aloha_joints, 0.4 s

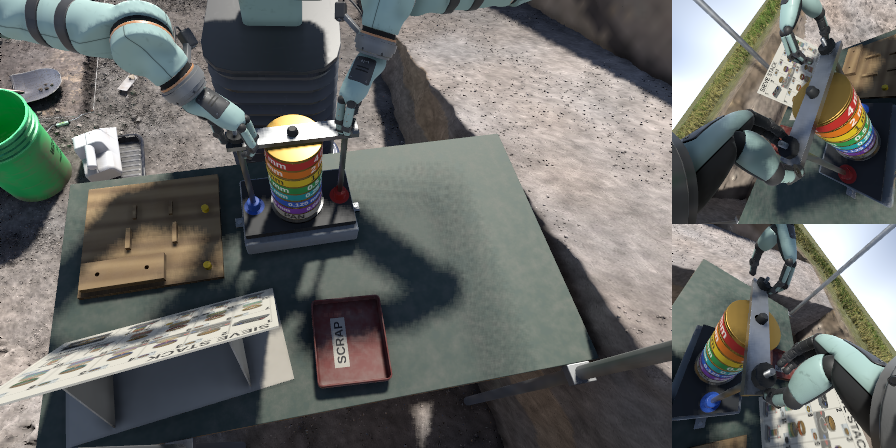R joints 85 55 -69 111 101 -63 30, 461 -36 1033, -1 0 -100, 45 89 0, 33, tips 13 16 104, 17 62 105, 3 61 105. L joints 70 75 -57 139 85 -82 84, 407 156 1033, 1 0 -100, -91 41 -1, 37, tips 12 -16 104, 17 -67 106, 3 -64 105. Torso joints 270. Base. Camera 899 89 1587, -46 6 -89, 4 100 4
[1.228, 1.316, -1.000, 2.423, 1.478, -1.438, 1.466, 0.45, 0.012, -0.016, 0.104, 0.017, -0.067, 0.106, 0.003, -0.064, 0.105, 1.475, 0.960, -1.207, 1.940, 1.764, -1.092, 0.528, 0.41, 0.013, 0.016, 0.104, 0.017, 0.062, 0.105, 0.003, 0.061, 0.105, 0.270, 0.000, 0.000, 0.000]

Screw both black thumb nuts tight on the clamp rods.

[1.258, 1.213, -1.008, 2.359, 1.487, -1.498, 1.493, 0.42, 0.012, -0.016, 0.104, 0.018, -0.062, 0.105, 0.004, -0.062, 0.105, 1.494, 0.965, -1.223, 2.062, 1.682, -1.101, 0.686, 0.42, 0.013, 0.016, 0.104, 0.017, 0.063, 0.105, 0.004, 0.062, 0.105, 0.269, 0.000, 0.000, 0.000]
